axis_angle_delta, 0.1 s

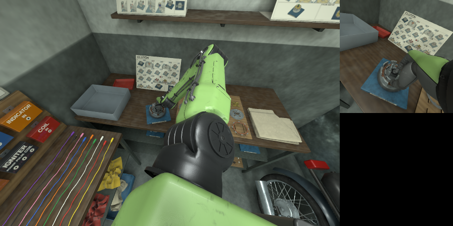R 377 -519 124, 23 11 -97, 57 -82 4, 13, tips 15 27 124, 15 67 125, 6 43 74, -10 41 66. Base. Head -66 52. Camera 81 -69 757, 25 -56 -79, -91 -41 0

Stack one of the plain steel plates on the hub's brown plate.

position: 0.0 0.0 0.0; rotation: 0.40 0.79 0.48 0.1; gripper: 1.4; thumb: 0.0 0.1 0.0; index: 0.0 -0.1 0.0; middle: 0.0 0.0 0.0; ring: 0.0 0.0 0.0
base: 0.2 0.0 -0.2
